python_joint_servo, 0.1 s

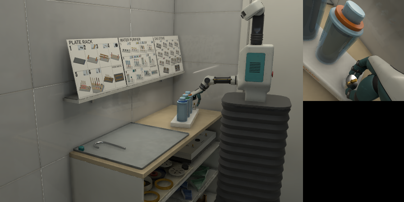R joints -5 58 93 66 -50 -14, 428 -500 78, 0 0 -100, 97 23 0, 30, tips 15 25 124, 24 70 125, 5 70 125, -10 42 57, -22 42 51. Torso joints 425. Base. Camera -52 1721 654, 35 -91 -24, -93 -36 0
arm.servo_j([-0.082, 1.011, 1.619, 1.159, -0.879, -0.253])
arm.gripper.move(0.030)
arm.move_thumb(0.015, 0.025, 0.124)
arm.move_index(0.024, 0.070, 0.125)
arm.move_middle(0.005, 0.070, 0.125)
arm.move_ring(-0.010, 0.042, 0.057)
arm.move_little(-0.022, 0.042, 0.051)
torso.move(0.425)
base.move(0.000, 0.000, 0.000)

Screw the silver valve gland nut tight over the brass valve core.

arm.servo_j([-0.138, 0.950, 1.707, 0.778, -0.879, 0.270])
arm.gripper.move(0.015)
arm.move_thumb(0.017, 0.041, 0.120)
arm.move_index(0.022, 0.062, 0.123)
arm.move_middle(0.006, 0.062, 0.123)
arm.move_ring(-0.011, 0.042, 0.056)
arm.move_little(-0.021, 0.042, 0.051)
